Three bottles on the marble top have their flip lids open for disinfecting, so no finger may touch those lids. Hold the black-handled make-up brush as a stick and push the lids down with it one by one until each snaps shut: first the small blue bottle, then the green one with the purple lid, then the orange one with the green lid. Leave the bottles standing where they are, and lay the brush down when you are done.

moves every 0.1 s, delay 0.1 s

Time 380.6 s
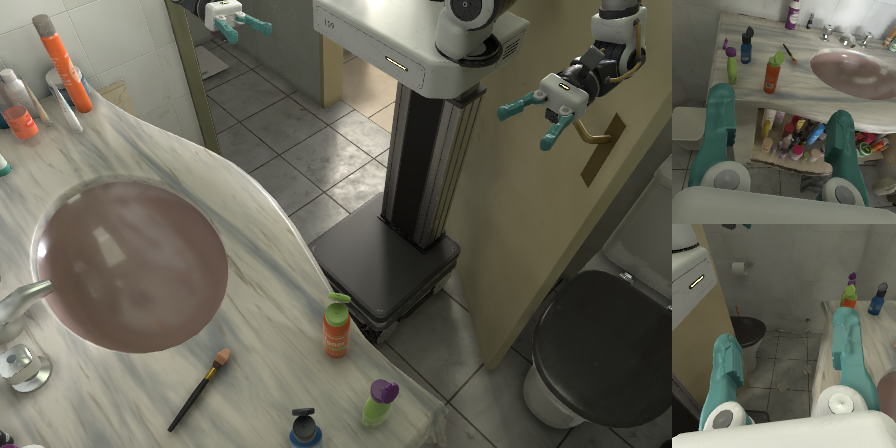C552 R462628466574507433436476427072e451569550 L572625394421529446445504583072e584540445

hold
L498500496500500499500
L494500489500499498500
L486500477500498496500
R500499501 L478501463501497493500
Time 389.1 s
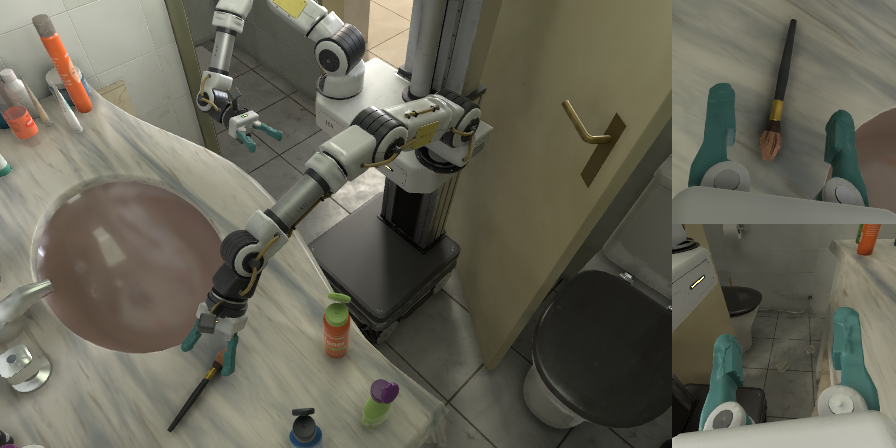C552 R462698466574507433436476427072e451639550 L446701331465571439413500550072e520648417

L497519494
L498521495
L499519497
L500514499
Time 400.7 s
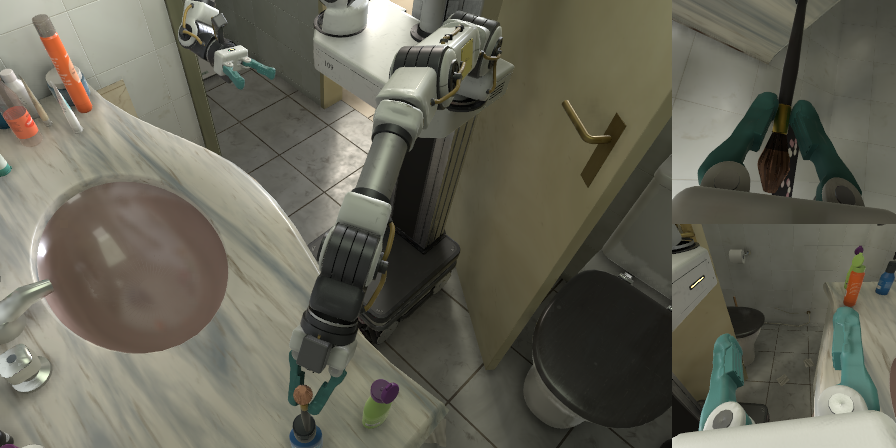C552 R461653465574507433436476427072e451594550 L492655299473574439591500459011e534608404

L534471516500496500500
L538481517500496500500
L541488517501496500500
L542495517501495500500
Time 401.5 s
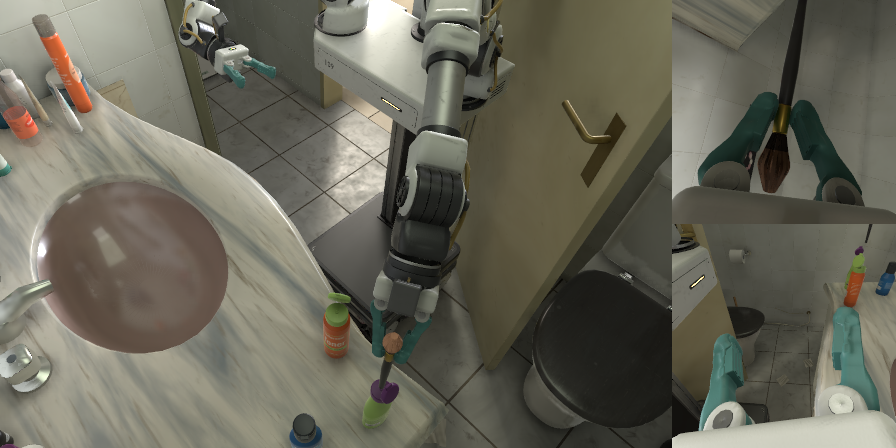C552 R462653465574507433436476427072e451594550 L519644311479574436595500469011e544581417

L505500502500499500500
hold
hold
hold
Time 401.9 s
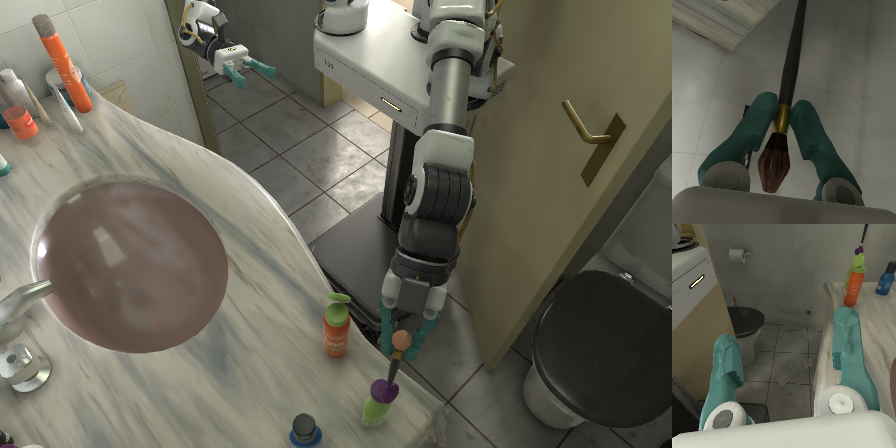C552 R462653465574507433436476427072e451594550 L521645311480574436595500470011e545580418

hold
L501505501
L501511500500500499500
L501511500
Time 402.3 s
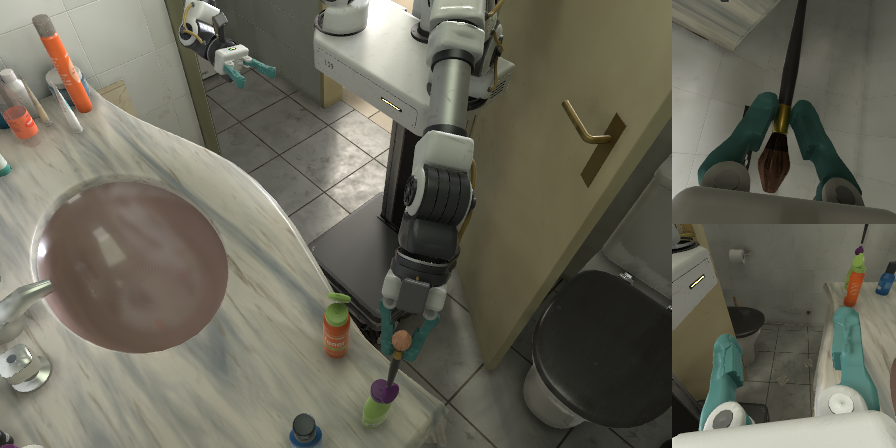C552 R462653465573507433436476427072e451594550 L521646312480574436595500470011e545580417

L501506501
L499503504
L497503506
L494504507
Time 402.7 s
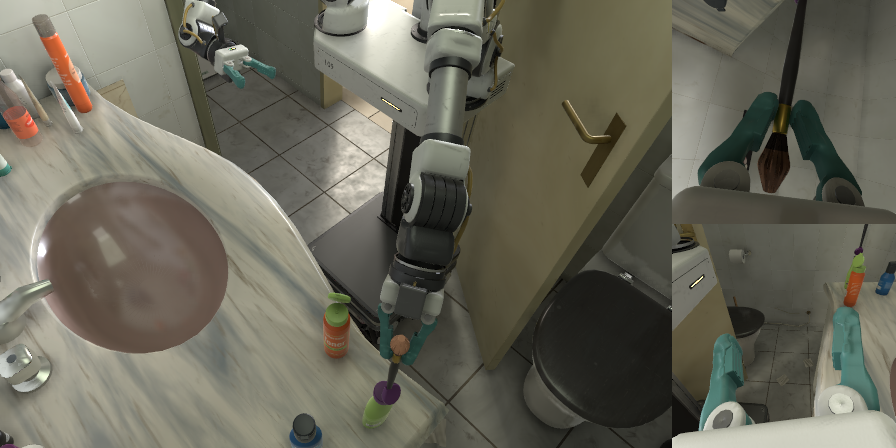C552 R462653465573507433436476427072e451594550 L520649312480574436595499470011e545581417

L494505507
L495506507
L496505506
L499499504
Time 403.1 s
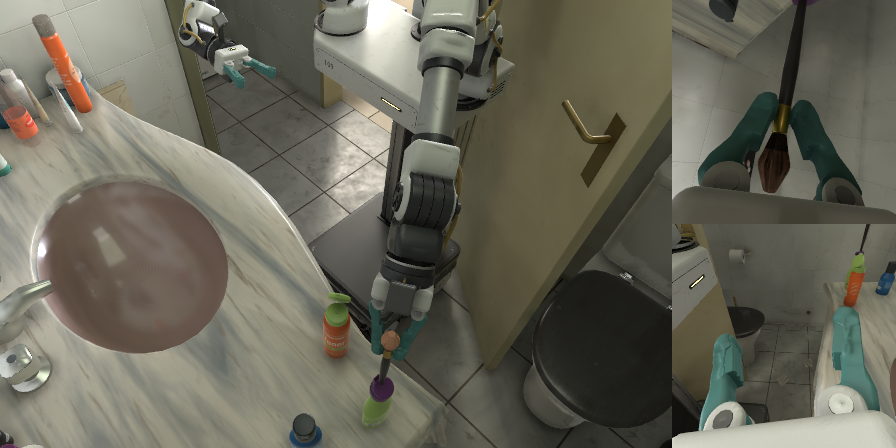C552 R462653465573507433436476427072e451594550 L518651314480574436595499470011e544581418

L501493501
L503494498
L503500498
L501508500
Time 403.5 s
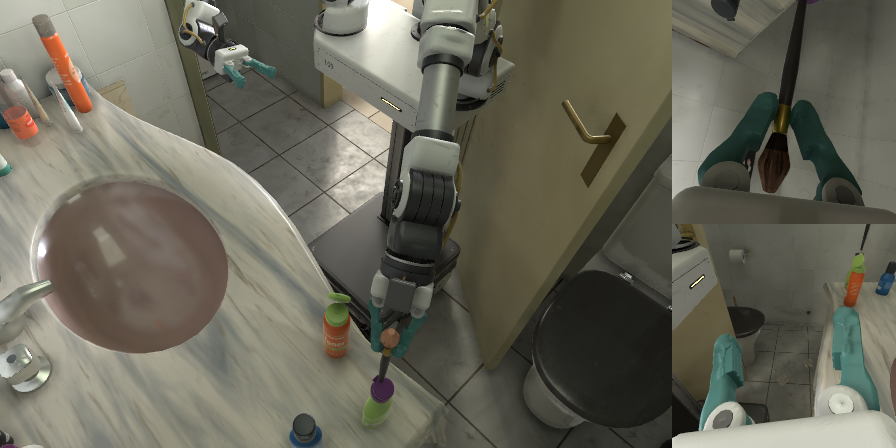C552 R462653466573507433436476427072e451594550 L518650314480574436595499470011e544580418

L500513502
L499514503
L499513504
L499509503
